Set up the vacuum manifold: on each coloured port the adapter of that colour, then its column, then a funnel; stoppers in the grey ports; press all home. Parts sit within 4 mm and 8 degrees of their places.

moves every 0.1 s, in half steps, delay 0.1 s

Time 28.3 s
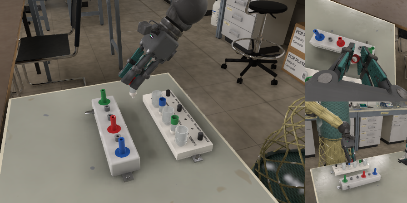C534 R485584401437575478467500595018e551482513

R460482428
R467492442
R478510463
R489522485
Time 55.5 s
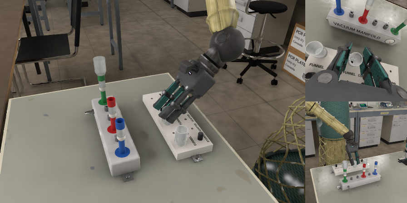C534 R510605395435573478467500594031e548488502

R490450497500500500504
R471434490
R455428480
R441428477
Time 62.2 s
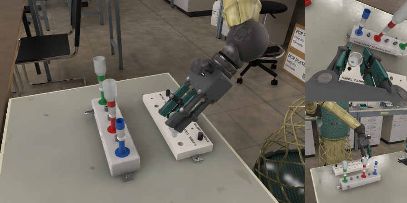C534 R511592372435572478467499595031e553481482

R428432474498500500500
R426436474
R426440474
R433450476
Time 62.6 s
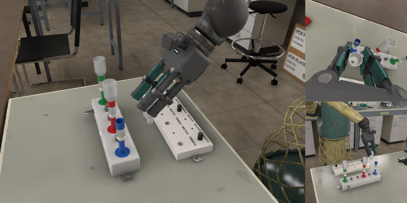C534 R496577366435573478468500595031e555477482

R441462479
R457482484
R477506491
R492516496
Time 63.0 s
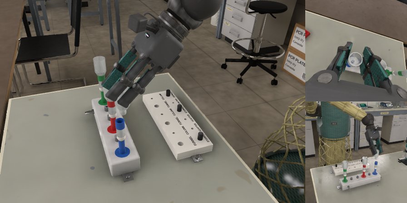C534 R483569362435573477467500595031e554479480

R498510500
hold
hold
hold
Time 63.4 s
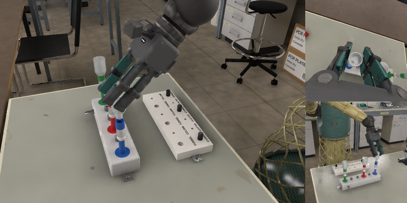C534 R482571361435572477467500595031e553481479

R500506498
R498510498
R498514498
R500514500
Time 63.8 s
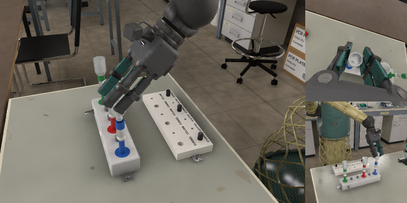C534 R481572361435572477468500595031e553482478

R502514500
R502516500
R500518498e500504492
R500518498
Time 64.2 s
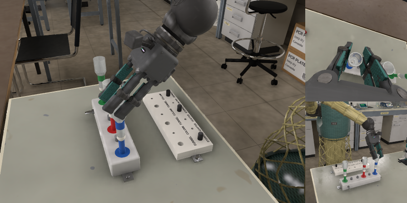C534 R481576361435572477467500595031e552483478

R500510500
R498510500
R498508500
R500504500
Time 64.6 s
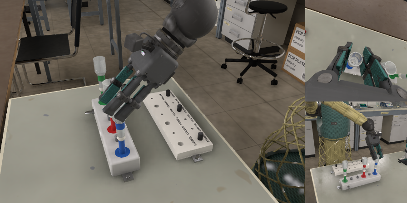C534 R481577361435572477467500595031e553484477

hold
hold
R500502500500500498510
R500500500
hold
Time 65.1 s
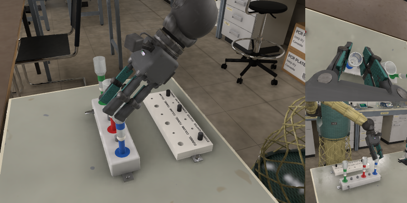C534 R481577361435572477468500595032e553484477

R502496500
R512486503
R525478509
R545476518500500502500
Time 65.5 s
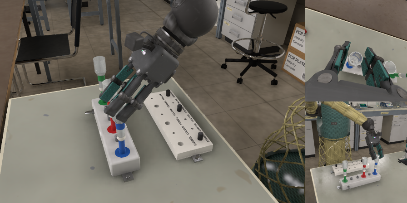C534 R482576361435573477468501595041e553483478

R565484522
R578508526500500502500
R582532529498500504500
R584546529498500506500
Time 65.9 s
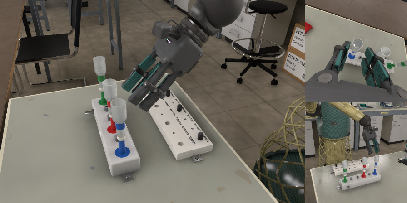C534 R496573366434571477467500595041e556475482

R582550527498500506500
R580552528498500506500
R578556528498500506500
R574556526498500506500
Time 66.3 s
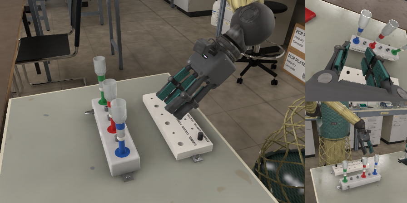C534 R514584373430567476467500594041e556475484

R569556522500500504500
R555552519500500502500e493522478
R541546514500500502500
R525538509
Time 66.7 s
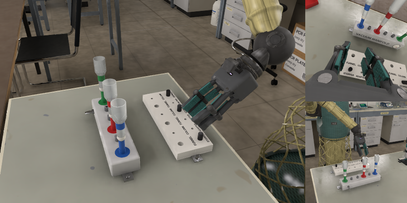C534 R529596378428565475467500594041e554480481

R510530503
R502516500
hold
R502500500
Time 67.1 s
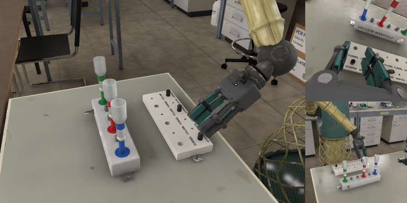C534 R532603379428564475467500594041e552484478

hold
R500502500500500500481
R500514500
R502526500
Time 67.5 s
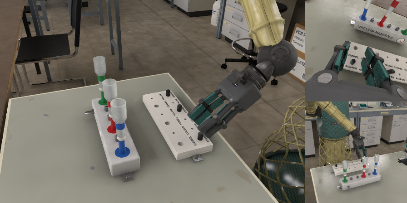C534 R532603379428564475467500594038e552484478

R500530500
R500524500
R500512502
R500504502
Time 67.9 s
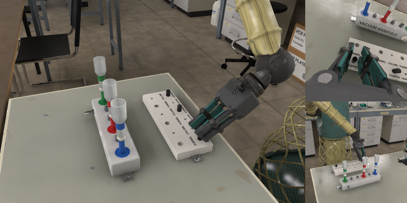C534 R532609379428564475467500594022e550489477

R500500500
hold
R500498500500500500478
hold
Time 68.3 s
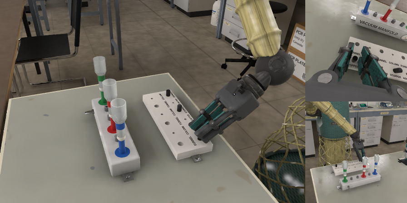C534 R532610379428564475467500594022e550489477

R500500500
hold
R500496500
R498480500
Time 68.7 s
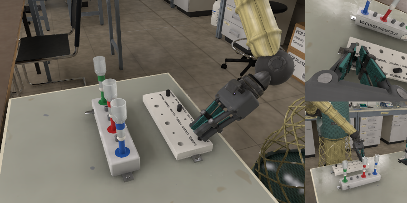C534 R532609379428564475467500594012e550489477

R492462498
R464452496e513464519
R432450494e511466525
R411456493e506478528
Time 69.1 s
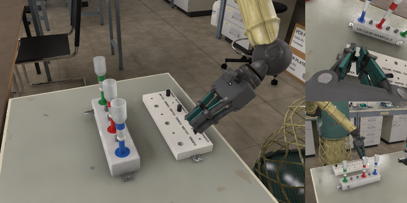C534 R526601379427564475467500594012e552484479

R403462493e501488524
R399468494e499496518
R397474492e497502512
R399482490e494510504
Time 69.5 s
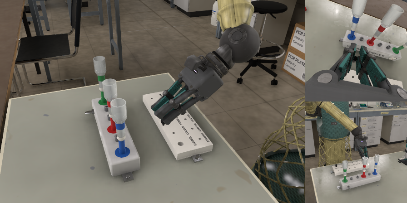C534 R504593377428565475467500594012e553481484

R403490487
R419508485
R439524483
R457528486
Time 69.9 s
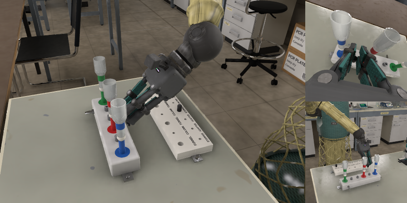C534 R485592374428565475467500594012e551485484

R471520490
R488510493
hold
hold
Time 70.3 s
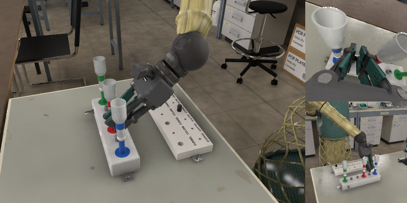C534 R479596372428564475467500594012e549490481

hold
R500506500
R500512500
R500514500
R500514500
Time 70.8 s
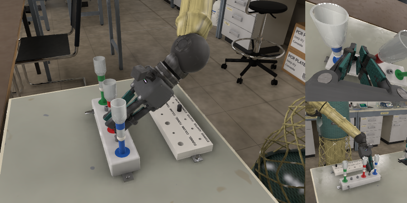C534 R479597372428564475467500594012e548491481

R502516500
R502516500
hold
hold
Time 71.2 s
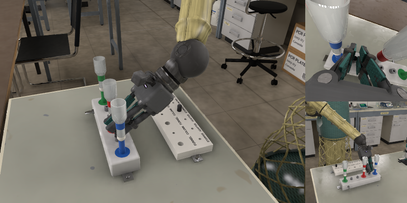C534 R479600372427564475467500594012e548494480

R498514498
R498522498
R496528498
R496534498
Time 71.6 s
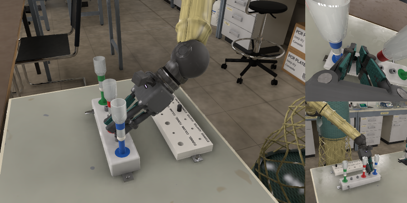C534 R479600372427563475467500594012e547494480

hold
hold
R498522498
R498510498e504496494
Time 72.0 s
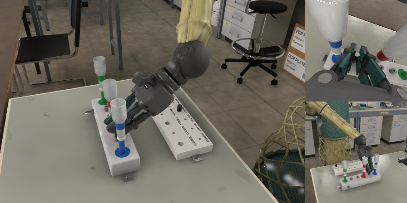C534 R479601372427563475467500595012e547495480

R500502498
R500498498
R502496498
hold
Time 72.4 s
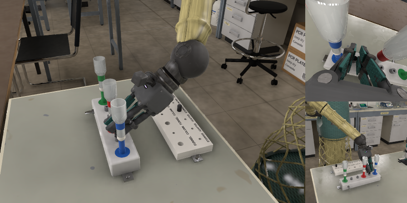C534 R479601372428564475467500594012e548493480

hold
R502498498500500500510
R502500498
hold
R502500502
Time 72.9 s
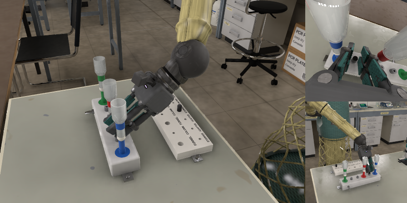C534 R479600372427564475467500594022e548493480

R514490507
R531480512
R549476521
R562476533
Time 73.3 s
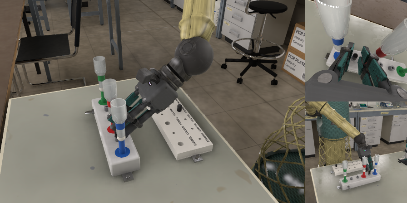C534 R483599373428564475467500594022e549491482

R569484548
R570494562
R570504568e507476552
R568510570e507480550
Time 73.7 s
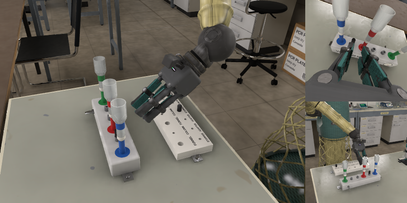C534 R497595384427564475467500594022e550484492

R564514571e503488552
R562518571e501496552
R560524569e499502548
R554528563e496510542
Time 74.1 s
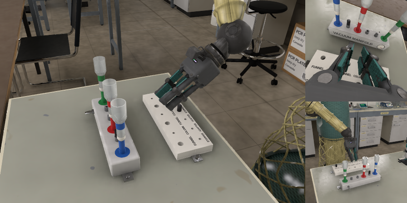C534 R512598399427564475467500594022e551481503

R539536546e491520527
R524542529e488526509
R511540513
R502530504
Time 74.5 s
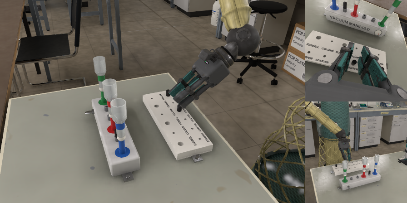C534 R521605410427564475467500594022e550485509

R500516500
hold
hold
R500500500500500500478
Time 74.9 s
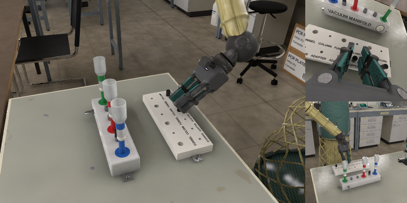C534 R521609410428564475467500594022e548488509

hold
hold
hold
R500496498
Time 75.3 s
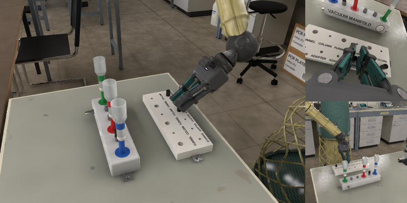C534 R521609410428564475467500594012e548488509

R500480498
R494462496
R467452488
R439452479
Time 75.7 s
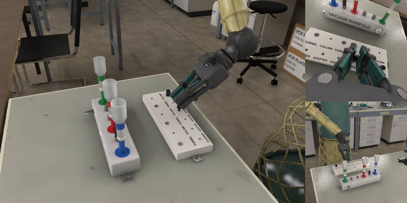C534 R520605410427564475467500594012e550485510

R418456471e514472491
R410462467e509480483
R408466467e505488480
R406472467
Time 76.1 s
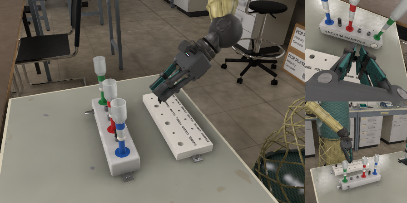C534 R504595404428564475467500595012e552479508

R406482467
R410494467
R424512472
R441524479
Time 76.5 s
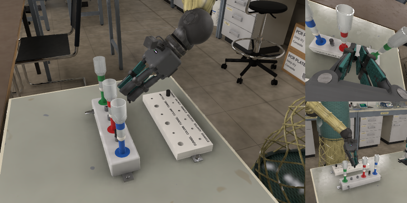C534 R483591397428565475467500594012e551480502

R459526486
R473520489e493518480
R488512495e497508488
hold
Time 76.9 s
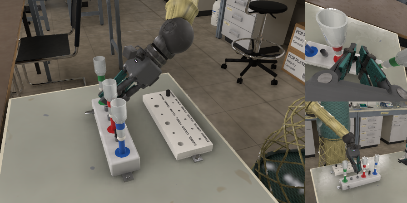C534 R473596393428564475467500594012e549486497

hold
hold
R502506500
R500512498
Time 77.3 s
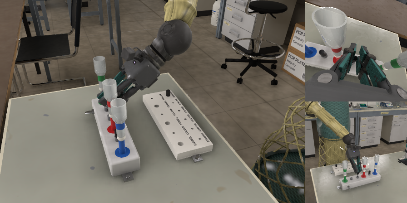C534 R472596393428564475467500594012e549487496

R500514500
R500514500
R502514500
R502514498
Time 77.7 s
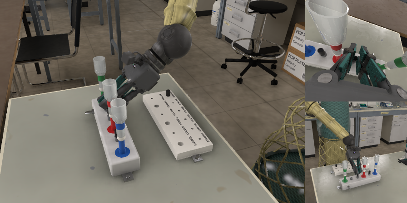C534 R472599393427564475467500595012e548489496

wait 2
R500504498
hold
R500506498
R500514498
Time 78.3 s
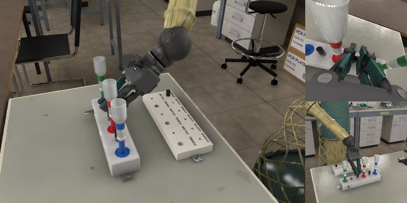C534 R472600393427564475467500595012e547490496

R498522498
R496530498
R496534496
R496534496
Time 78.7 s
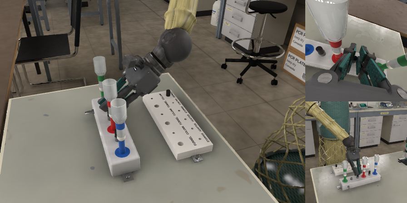C534 R472600393427563475467500595012e547491496

R496532496
R498522496
R500512498
R500504498
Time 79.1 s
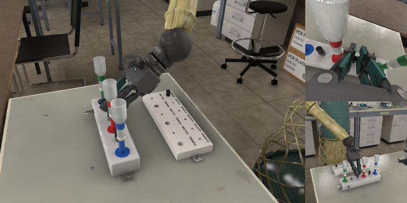C534 R472600393427563475467499595012e547491496

R500500498
R502498498
hold
hold
R502500498500500498510
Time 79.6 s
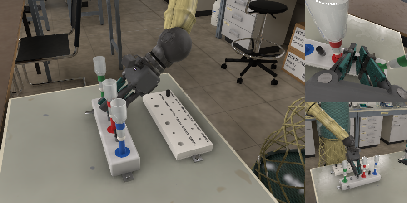C534 R472600393427564475467500595012e547490496

R502502498
hold
R502498500
R514488505
